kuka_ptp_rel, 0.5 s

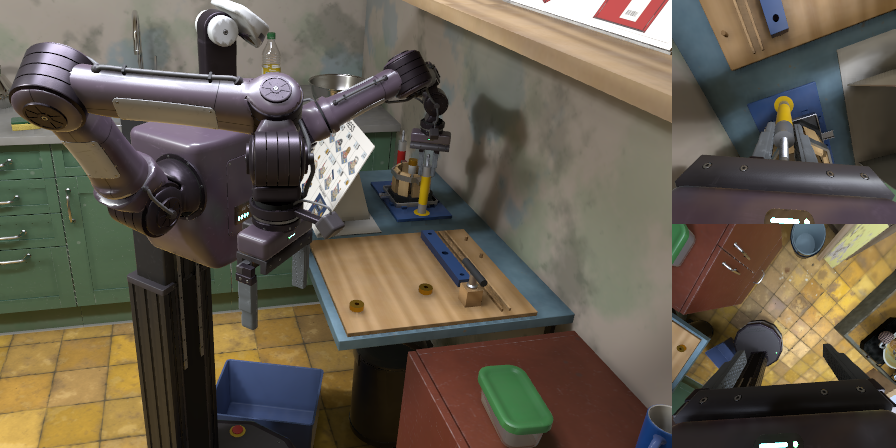R joints -6 143 24 108 -81 54 127, 406 -311 344, 0 0 -100, 0 -100 0, 110. L joints 125 37 94 76 70 33 -98, 229 713 150, 0 0 -100, -94 -34 0, 25. Torso joints 725. Base. Camera 826 -918 842, -43 78 -46, 87 50 5

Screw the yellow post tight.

R: PTP_REL {A1 0.09, A2 0.18, A3 0.00, A4 -0.17, A5 -0.15, A6 0.22, A7 -0.21}
L: PTP_REL {A1 -1.41, A2 -0.08, A3 -0.81, A4 -0.47, A5 1.73, A6 -1.17, A7 -47.96}
L: GRIP(14.4)
SET_torso({t1 -1.4})
